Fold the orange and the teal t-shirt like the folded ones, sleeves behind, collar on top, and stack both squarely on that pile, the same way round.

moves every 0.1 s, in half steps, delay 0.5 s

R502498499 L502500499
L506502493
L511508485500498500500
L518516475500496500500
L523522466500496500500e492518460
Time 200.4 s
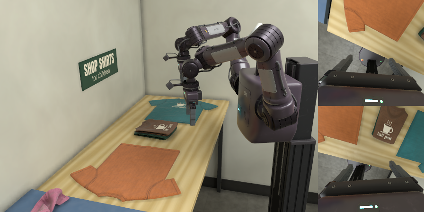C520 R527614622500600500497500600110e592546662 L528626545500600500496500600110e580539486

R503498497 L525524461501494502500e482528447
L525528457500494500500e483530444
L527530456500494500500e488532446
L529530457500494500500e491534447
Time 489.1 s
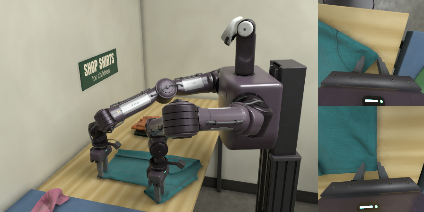C520 R431685542500600500468500405034e504599566 L494686497500600500469500405037e513579436

R508516509 L511514506
R507516510 L510514504
R506512508 L505508502
R507508506 L503502501500500500497
L501502502500500500496
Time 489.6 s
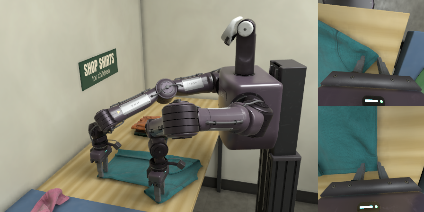C520 R431687543500600500468500405034e504600566 L494687497500600500468500405037e512580436

L501502502500500500509
L501502502
R509506505 L501504502
hold
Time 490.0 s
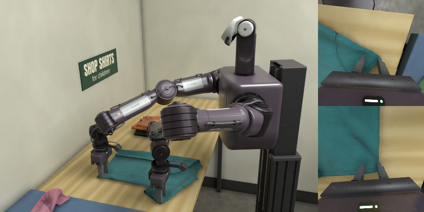C520 R431689544500600500468500405034e503601566 L495689498499600500468500405037e511581437

R506506504499500498490 L503502501500500500490
hold
hold
L501504502
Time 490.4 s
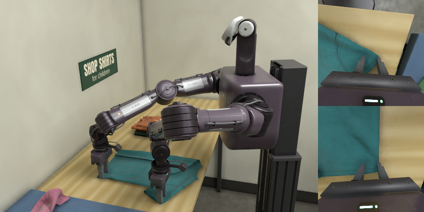C520 R431689544499600501468500405034e503601567 L495689498499600500468500405035e511581437

R507504501
hold
R507504501500500500490 L503502501499500498490
hold
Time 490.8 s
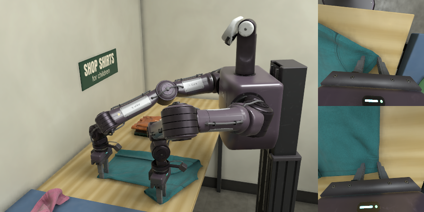C520 R431689544500600500468501405025e504602566 L495689498499600500468500405032e511581437

R506506504498500501497 L501504502500500500497
hold
R506504504500500500494 L503502501500500500493
R505504502500500500494 L503504501500500500493
